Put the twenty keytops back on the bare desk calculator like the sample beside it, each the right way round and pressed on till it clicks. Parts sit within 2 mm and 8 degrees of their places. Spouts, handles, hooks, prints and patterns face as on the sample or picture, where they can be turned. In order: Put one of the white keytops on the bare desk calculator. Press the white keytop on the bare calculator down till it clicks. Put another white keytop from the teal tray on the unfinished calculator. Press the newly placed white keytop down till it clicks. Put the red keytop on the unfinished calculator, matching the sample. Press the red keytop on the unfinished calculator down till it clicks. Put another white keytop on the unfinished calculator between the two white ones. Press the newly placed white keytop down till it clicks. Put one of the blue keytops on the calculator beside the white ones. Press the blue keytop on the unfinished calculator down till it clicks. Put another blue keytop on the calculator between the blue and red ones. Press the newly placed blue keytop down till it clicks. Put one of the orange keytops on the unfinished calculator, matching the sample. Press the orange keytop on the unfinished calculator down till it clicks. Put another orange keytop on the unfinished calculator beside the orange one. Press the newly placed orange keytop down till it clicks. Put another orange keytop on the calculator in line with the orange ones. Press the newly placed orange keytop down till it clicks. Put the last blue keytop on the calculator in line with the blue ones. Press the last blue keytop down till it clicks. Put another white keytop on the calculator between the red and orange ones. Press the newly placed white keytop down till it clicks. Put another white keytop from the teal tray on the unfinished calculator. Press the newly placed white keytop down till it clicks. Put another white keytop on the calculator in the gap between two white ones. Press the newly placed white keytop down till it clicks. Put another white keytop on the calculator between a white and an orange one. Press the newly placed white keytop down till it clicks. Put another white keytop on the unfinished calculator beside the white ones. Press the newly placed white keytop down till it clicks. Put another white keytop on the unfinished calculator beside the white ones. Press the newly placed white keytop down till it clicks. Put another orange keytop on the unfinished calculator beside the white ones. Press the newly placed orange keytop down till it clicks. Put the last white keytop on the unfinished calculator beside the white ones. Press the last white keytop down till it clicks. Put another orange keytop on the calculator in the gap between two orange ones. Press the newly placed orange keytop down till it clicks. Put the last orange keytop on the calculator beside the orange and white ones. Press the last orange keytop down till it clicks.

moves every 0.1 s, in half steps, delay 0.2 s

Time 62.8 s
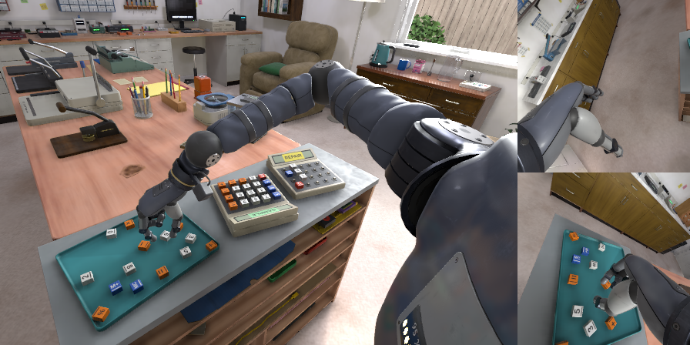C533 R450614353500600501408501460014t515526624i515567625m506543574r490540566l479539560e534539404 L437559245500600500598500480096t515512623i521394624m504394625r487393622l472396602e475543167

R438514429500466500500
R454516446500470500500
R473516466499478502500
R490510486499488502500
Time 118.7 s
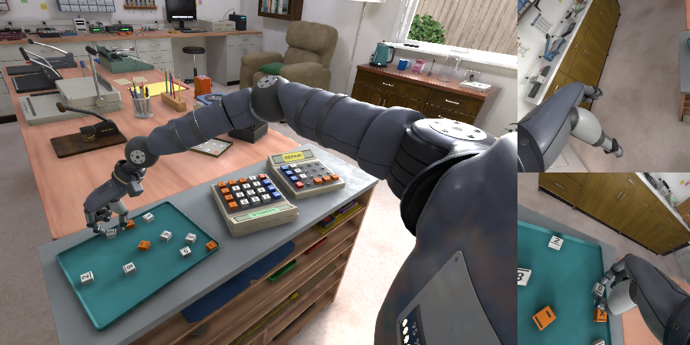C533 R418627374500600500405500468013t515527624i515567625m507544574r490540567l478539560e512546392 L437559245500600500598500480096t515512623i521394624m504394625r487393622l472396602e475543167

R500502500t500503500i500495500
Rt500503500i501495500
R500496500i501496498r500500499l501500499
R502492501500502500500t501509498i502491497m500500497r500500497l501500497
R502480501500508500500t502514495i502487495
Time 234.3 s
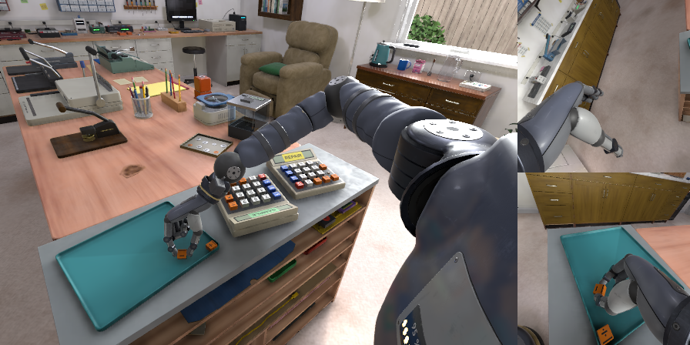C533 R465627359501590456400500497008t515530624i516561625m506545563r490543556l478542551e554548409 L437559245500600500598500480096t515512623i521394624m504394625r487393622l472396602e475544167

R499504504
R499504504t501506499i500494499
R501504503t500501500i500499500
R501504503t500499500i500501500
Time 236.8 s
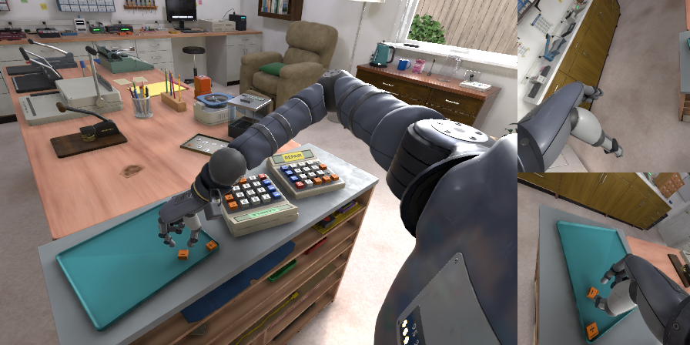C533 R465621359500600500400500496014t515527624i515567626m507543574r490541566l479540559e548545408 L437559245500600500598500480096t515512623i521394624m504394625r487393622l472396602e475544167

R499526502
R500516500t500503501i501494500
hold
R500502500t500504500i501494500
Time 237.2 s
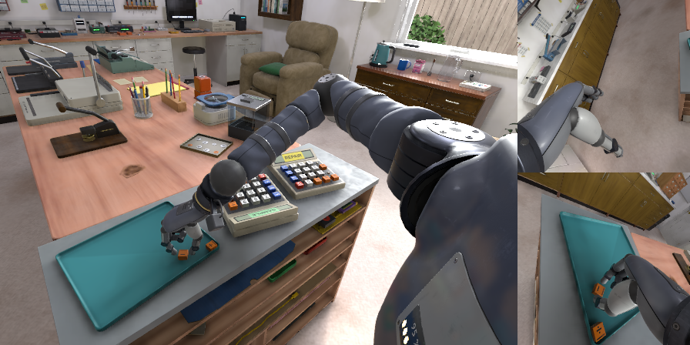C533 R465627359500600500400500495013t515527624i515567626m507543574r490541566l479540559e547547408 L437559245500600500598500480096t515512623i521394624m504394625r487393622l472396602e475544167

Rt500505500i500494500
Rt500505499i500495499
R500496500t501510497i501491496m500500498r500500498l500500498
R500488500500504500500t501515495i502486494m500500497r500500497
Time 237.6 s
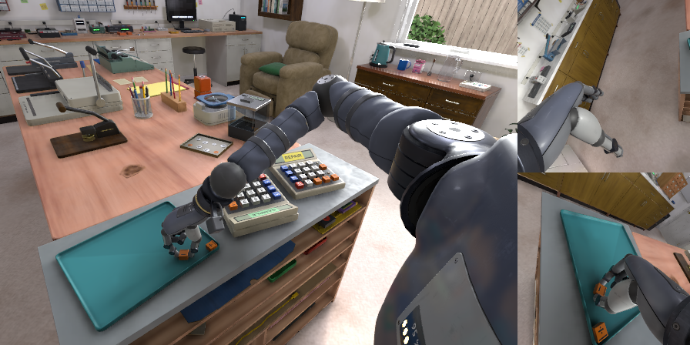C533 R465628359500600500400500495008t515529625i515562626m507543574r490541566l479540559e547547408 L437559245500600500598500480096t515512623i521394624m504394625r487393622l472396602e475544167

R500474500500512500500t501515495l500500497
R503462503500522500500m500500497r500500497
R509454511502532501500i502486496m500500497r500500497l501501498
R517452526500538500500m500500497l501501498
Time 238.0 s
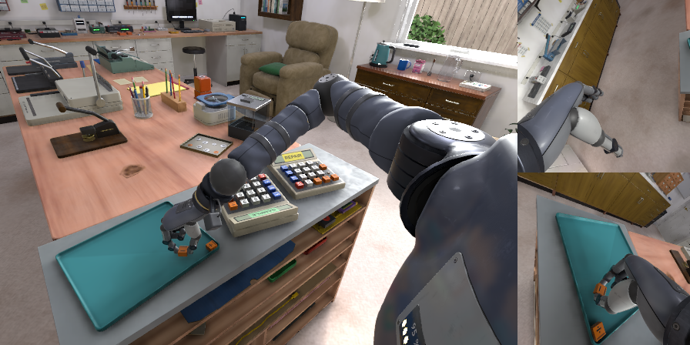C533 R465623360500600500400500504007t515531624i515561625m507544571r490540563l479540556e548546408 L437559245500600500598500480096t515512623i521394624m504394625r487393622l472396602e475544167

R528460546500538500500m500500497r500500497l501501498
R538474560500538500500
R543488564501538498500m500500497r500501497l500500498
R543496564501538498500
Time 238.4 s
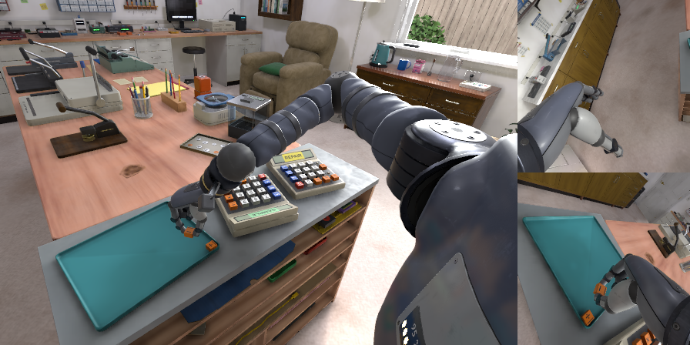C533 R471614369500600500405500532007t515531624i515561626m507544567r490540559l479541554e556545409 L437559245500600500598500480096t515512623i521394624m504394625r487393622l472396602e475544167

R544500562500538500500m500500497r500501498l500500498
R546502560500538500500
R547500558500538500500m500501498r499501498l500501499
R545500558500538500500
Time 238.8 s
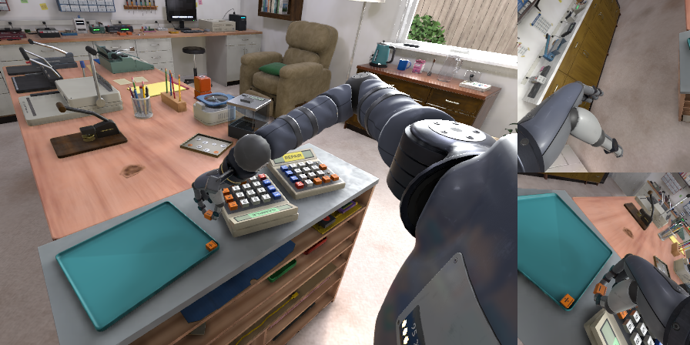C533 R482614384500600500421500561007t515531624i515561626m507544564r490541557l479541552e568545410 L437559245500600500598500480096t515512623i521394624m504394625r487393622l472396602e475544167

R546500556501538498500
R547500557503538499500
R548500555503538499500
R551500553500538500500
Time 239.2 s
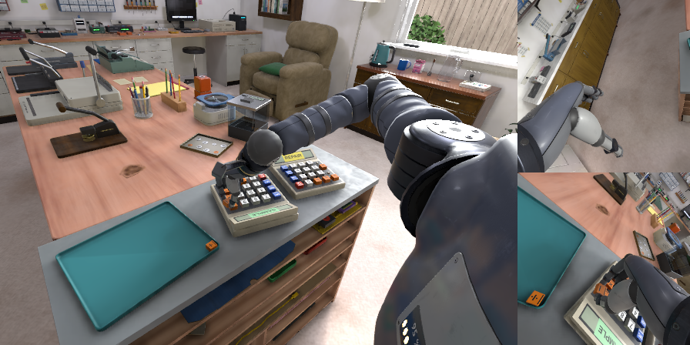C533 R491614394500600500438500579007t515531624i515561626m507545563r490542556l478542551e578545408 L437559245500600500598500480096t515512623i521394624m504394625r487393622l472396602e475544167

R551500551500538500500e539504489
R552500549500538500500e537506488
R550500549500538500500e535504488
R552500548501538498500e530500490
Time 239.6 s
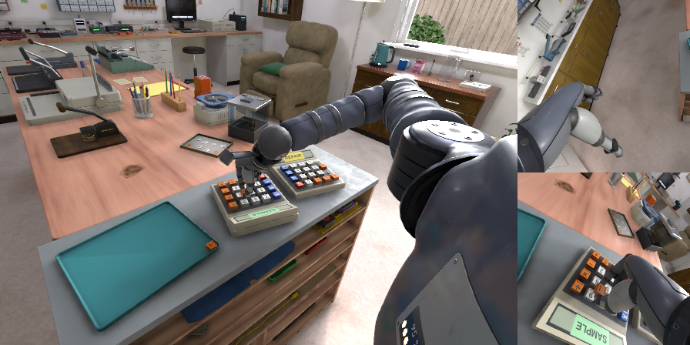C533 R503614407500600500467500594007t515531624i515561626m507545563r490542556l478542551e587546406 L437559245500600500598500480096t515512623i521394624m504394625r487393622l472396602e475544167

R553500546501538498500e528502490
R553500544500538500500e531504489
R555500544500540500500e529504488
R555498544501540498500
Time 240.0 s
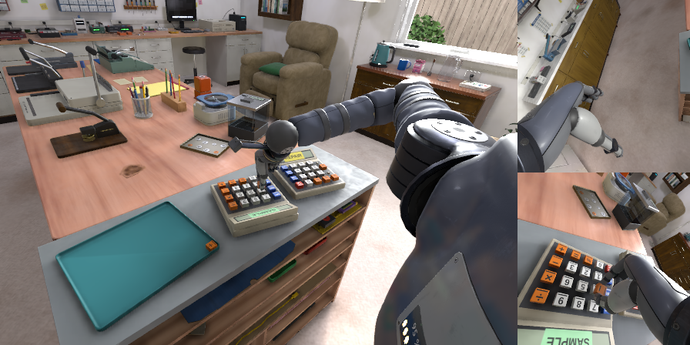C533 R513614416500600500491500600007t515531624i515561626m507545563r490542556l478542551e594546404 L437559245500600500598500480096t515512623i521394624m504394625r487393622l472396602e475544167

R556500542501538498500
R557500539500538500500
R557500539500538500500
R560500537501538498500
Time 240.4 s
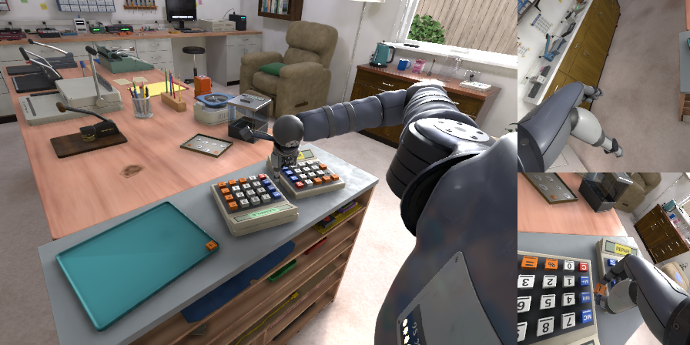C533 R526614425500600500521500598007t515531624i515561626m507545563r490542556l478542551e600547401 L437559245500600500598500480096t515512623i521394624m504394625r487393622l472396602e475544167

R560500537501538498500
R560498535502538501500e523508486
R561498533502538501500e523508486
R561500532500538500500e521508488
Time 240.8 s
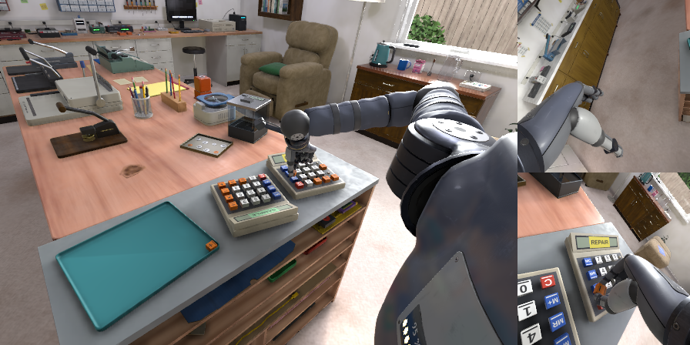C533 R539614433500600500548500588007t515531624i515561626m507545563r490542556l478542551e605547399 L437559245500600500598500480096t515512623i521394624m504394625r487393622l472396602e475544167

R561500532500538500500t500513496r500501500
R561500532500538500500i502485494
R564500530501538498500
R565500526501538498500
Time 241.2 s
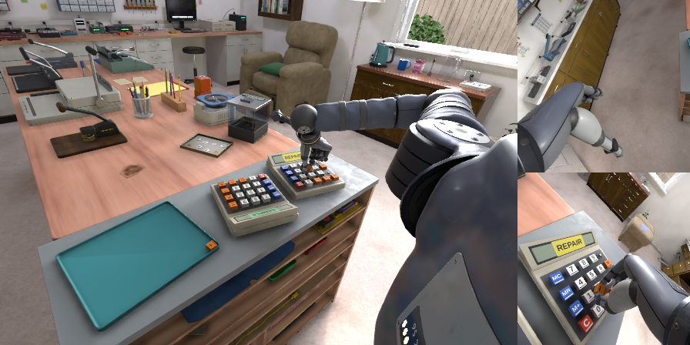C533 R552614440500600500571500571007t514531624i515561625m507545563r490543556l478542551e609548396 L437559245500600500598500480096t515512623i521394624m504394625r487393622l472396602e475544167

R566500524500538500500
R558500522500536500500e511510491
R543500517500530500500e503508497
R524500510500522500500e497492503
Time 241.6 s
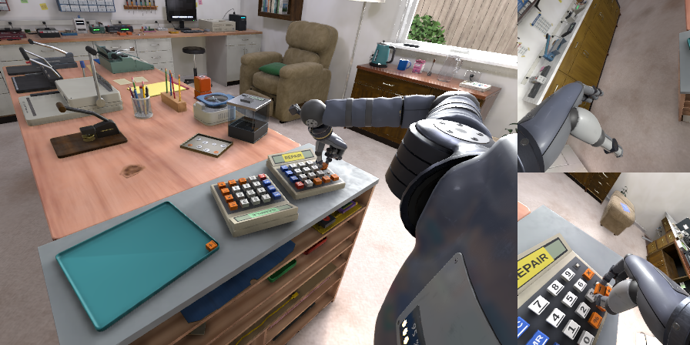C533 R566614445500600500588500548007t514530624i516560625m507545563r490543556l478542551e612549394 L437559245500600500598500480096t515512623i521394624m504394625r487393622l472396602e475544167

Re494492505
R500498500501502498500t502514496i502487496
hold
hold
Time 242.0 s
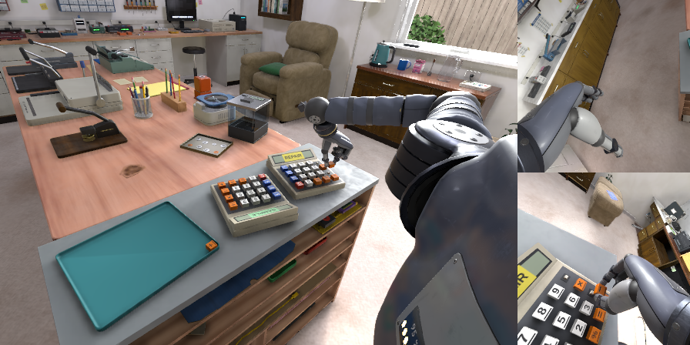C533 R569614447500600500592500539007t514530624i516560625m507545563r490543556l478542551e612549394 L437559245500600500598500480096t515512623i521394624m504394625r487393622l472396602e475544167

R504514501497506510500
R507526504492512519500
R507526504491510522500
R506520502494506519500
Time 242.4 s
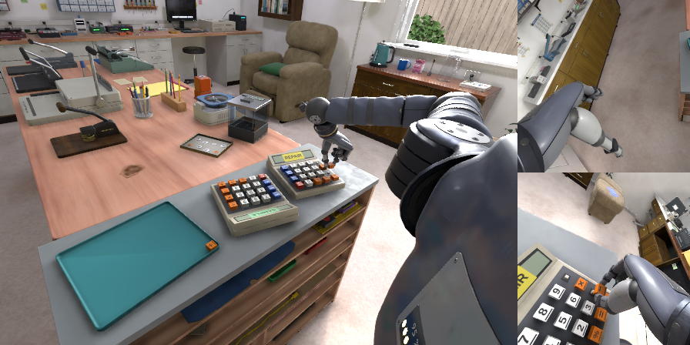C533 R570617447494600498593507535007t514530624i515561625m507545563r490543556l478542551e613550393 L437559245500600500598500480096t515512623i521394624m504394625r487393622l472396602e475544167

R504516501496502511500
R500512500t502511498i502489497
R500508500t501504499i501496499
R500504500t500499500i500501500
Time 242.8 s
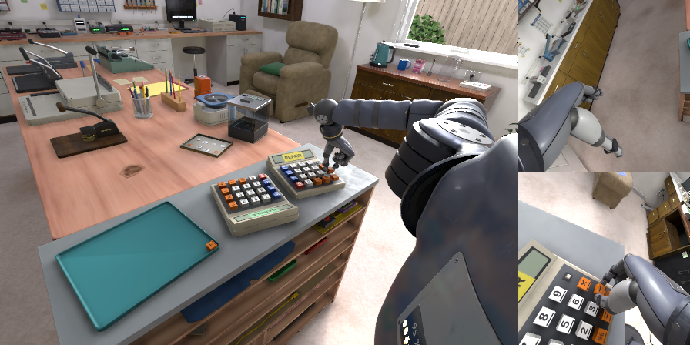C533 R570621447484599495593517532008t515530624i516561625m507545563r490543556l478542551e615551391 L437559245500600500598500480096t515512623i521394624m504394625r487393622l472396602e475544167

Rt499498500i499502500
R502496501501500498500t500497500i500503500
R500488500504500489500t500497500i500503500
R497482497506500481500
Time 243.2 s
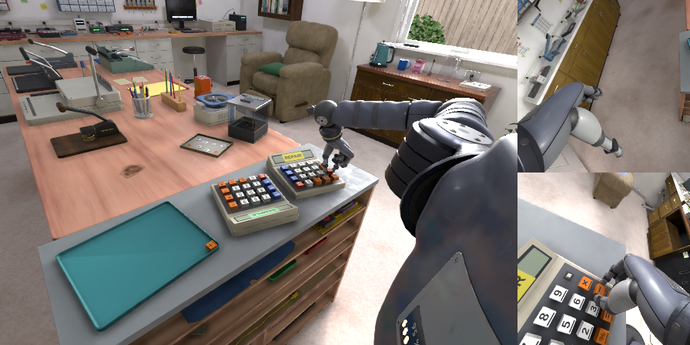C533 R570621447485599495593516533012t514527625i515563625m507545563r490543556l478542551e614551392 L437559245500600500598500480096t515512623i521394624m504394625r487393622l472396602e475544167

R501482496509500478500i500502500m500500501
R513486498510500476500t500499500i499504500m500499505r500498504l500498504
R522488503507500477500t501490500i500512500m499500506r500499504l500499503
R527492506506500481500i500512500m499500506r500498507l501497504
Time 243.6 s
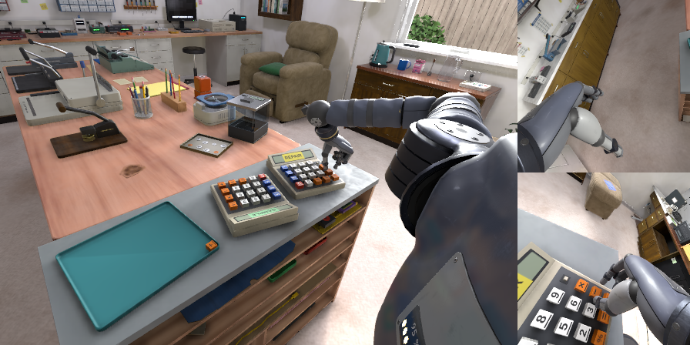C533 R572617447501600501594499533015t514526624i515566626m507545565r490542557l478541552e611548394 L437559245500600500598500480096t515512623i521394624m504394625r487393622l472396602e475544167

R525496508504500487500i500509500m500500502l501499504
R517500505502500492500m500499505r500499505l501499504
R508510502r500500502
R502522501t500499500r500500502l500500502e495508503
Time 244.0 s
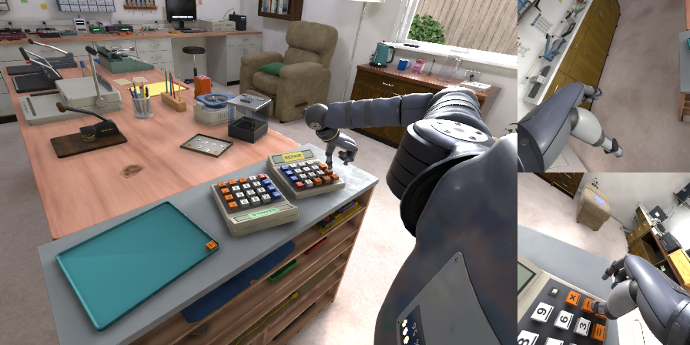C533 R577616448511599504594488533030t515516624i515578626m506544570r490540564l479539558e611547395 L437559245500600500598500480096t515512623i521394624m504394625r487393622l472396602e475544167

R500528500e495510503
R502536501
R503540503
R505538504t499494502
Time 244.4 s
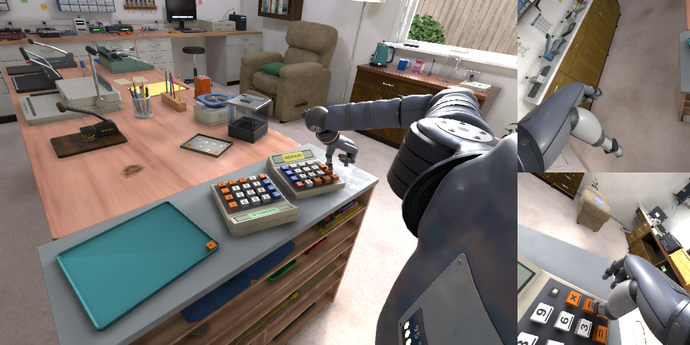C533 R576618448510599505594489533026t516520623i515578626m506543574r490540566l478539559e610548395 L437560244500600501598500480096t515512623i521394624m504394625r487393622l472396602e475543167

R507522504t500492502
R509508505497502495500t500498502i500495500
R507492504494500506500t500503501i500492500
R503480503493498517500t500504500i500495499
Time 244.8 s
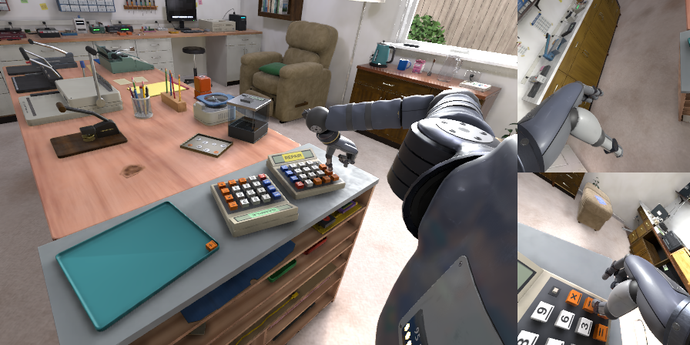C533 R577618449508600503594491533027t515517624i515576626m506543574r490540566l478539559e611548395 L437560245500600500598500480096t515512623i521394624m504394625r487393622l472396602e475544167

R492474498494490513500t501511498i501491498m500500497r500500497l501501498
R478480489498480506500t501516497i502486497
R453492481500472500500t500503501i500498501m500500501r500500501l500500501
R432498477500466500500t499496501i499504501
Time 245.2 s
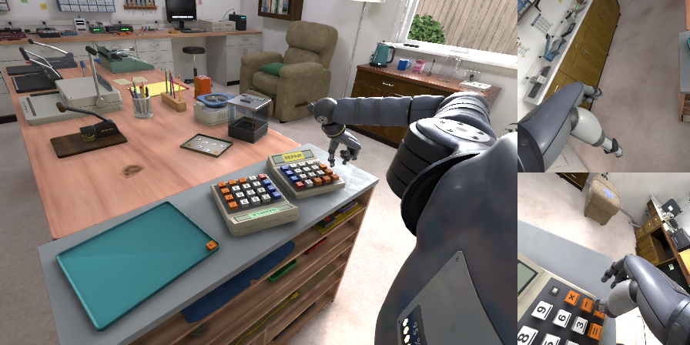C533 R575614448500600500592500540012t516528623i516566624m506543572r490540564l479540558e615548391 L437559245500600500598500480096t515512623i521394624m504394625r487393622l472396602e475544167

R423500472500462500500t499500500i499499500m500500501r500500501l500500501e483498514
R425500466500462500500t500498500i499500500m500500501r500500501e481504513
R428500463500462500500l501500500
R428500463500462500500
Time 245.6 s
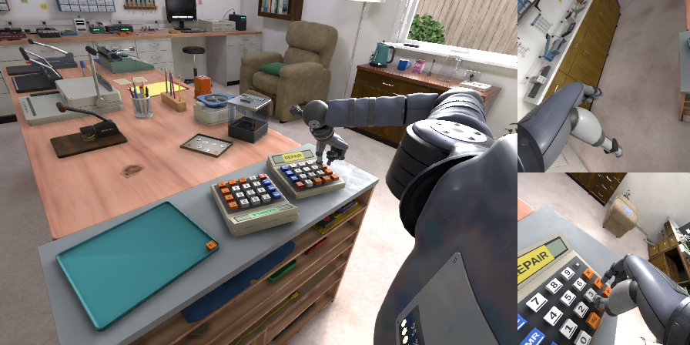C533 R557614441500600500575500566011t515528624i515566625m506543573r490540566l479539559e612547394 L437559245500600500598500480096t515512623i521394624m504394625r487393622l472396602e475544167

R428502461500462500500
R429500459500462500500
R430500455499462502500
R431498453499462502500
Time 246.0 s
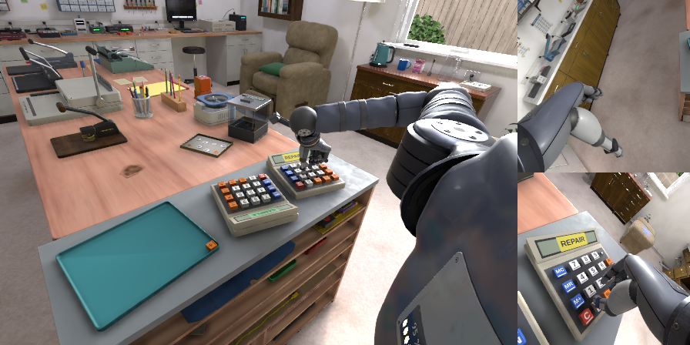C533 R544614433501600500556499583014t515526624i515567625m506543574r490540566l479539560e606546398 L437559245500600500598500480096t515512623i521394624m504394625r487393622l472396602e475544167

R433498452500462500500
R434500450500462500500e468506515
R435502446498462499500
R436500444498462499500
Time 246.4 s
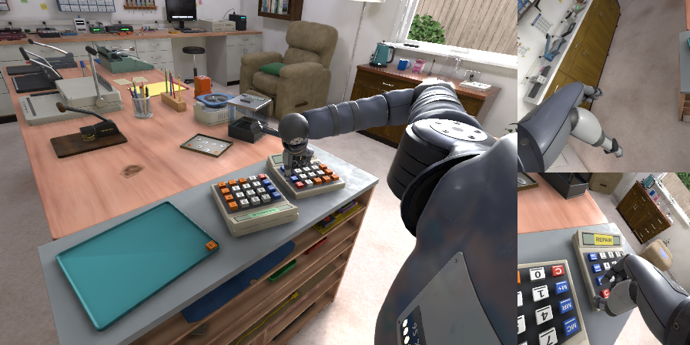C533 R527614421500600500527500596014t515526624i515567625m506543574r490540566l479539560e599546401 L437559245500600500598500480096t515512623i521394624m504394625r487393622l472396602e475544167

R436500443500462500500
R437500441499462502500
R437500439499462502500
R440500437500462500500
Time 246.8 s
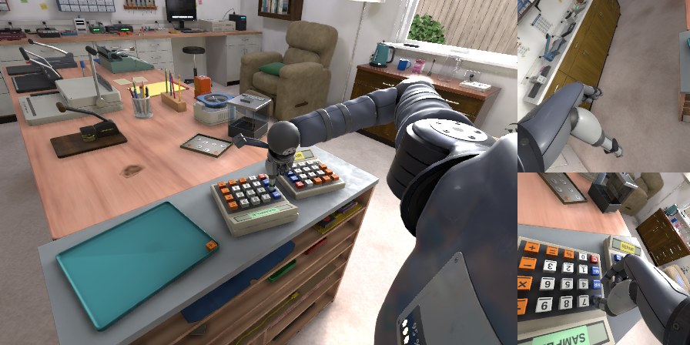C533 R513614409500600500499500600014t515526624i515567625m506543574r490540566l479539560e590545405 L437559245500600500598500480096t515512623i521394624m504394625r487393622l472396602e475544167

R441500434500462500500
R440500431499462502500
R443500428497464501500
R443500428500464500500
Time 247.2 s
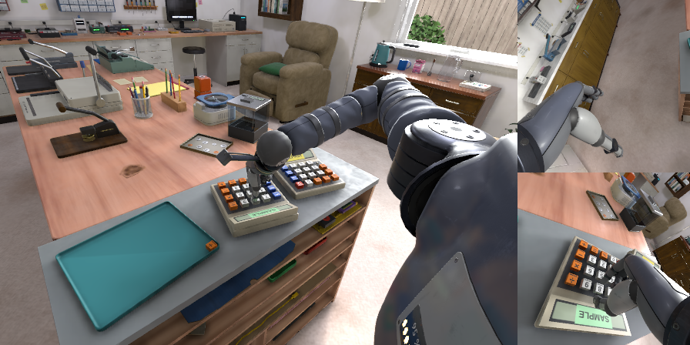C533 R500614394500600500471500596014t515526624i515567625m506543574r490540566l479539560e578545409 L437559245500600500598500480096t515512623i521394624m504394625r487393622l472396602e475544167

R444502424500462500500
R444506422500462500500
R447510421500462500500e419500498
R450514424500462500500e423500493
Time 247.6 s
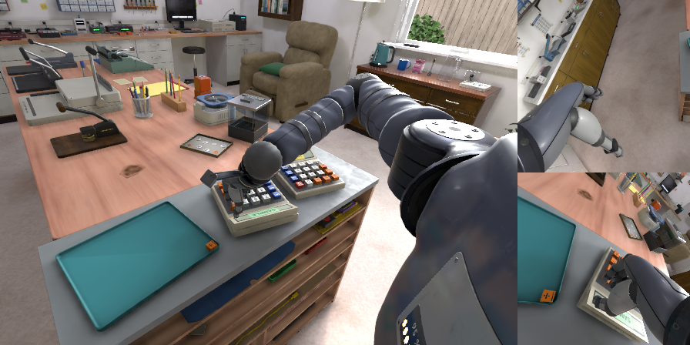C533 R488615378500600501445500584014t515526624i515567625m506543574r490540566l479539560e562546410 L437559245500600500598500480096t515512623i521394624m504394625r487393622l472396602e475544167

R462516440497468501500e447500494
R478516462497476501500
R491508482500486500500
hold
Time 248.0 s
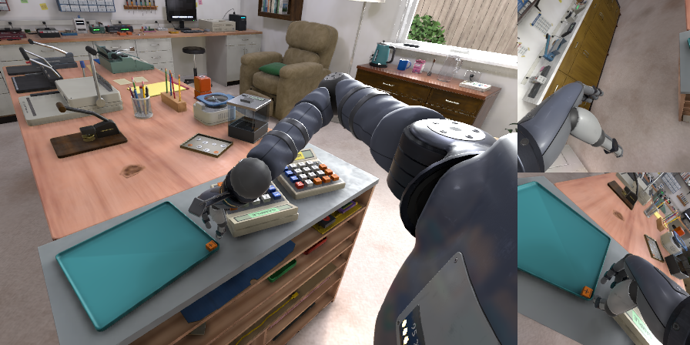C533 R481618366500600500428500570014t515526624i515567625m506543574r490540566l479539560e549546409 L437559245500600500598500480096t515512623i521394624m504394625r487393622l472396602e475544167

hold
hold
R499512502
R499526502
R500532500
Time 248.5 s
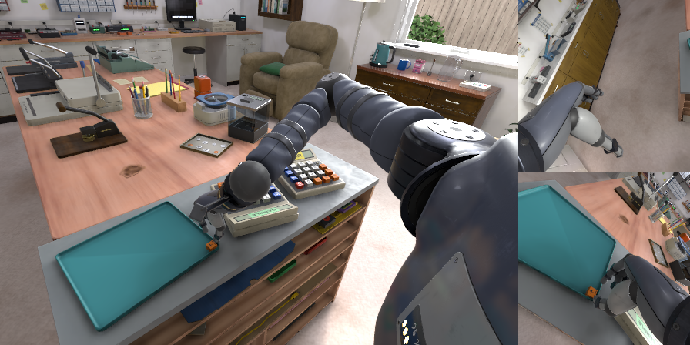C533 R481618366500600500428500569014t515526624i515567625m506543574r490540566l479539560e548547408 L437559245500600500598500480096t515512623i521394624m504394625r487393622l472396602e475544167

R500530500
R499520502499500502500
R497512503
R491506510
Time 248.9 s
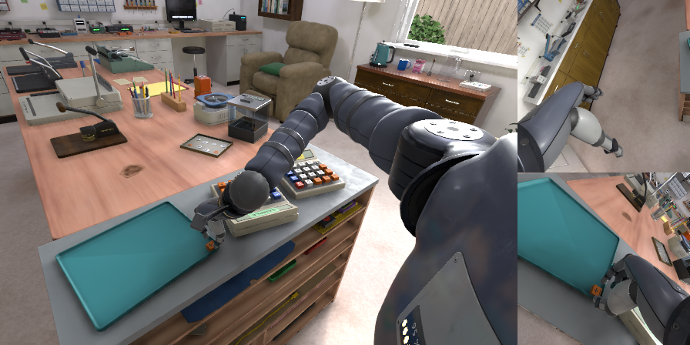C533 R480625366500600500428500569014t515526624i515567625m506543574r490540566l479539560e547549408 L437559245500600500598500480096t515512623i521394624m504394625r487393622l472396602e475544167

R483502514
R482498517
R482498517
R491500508
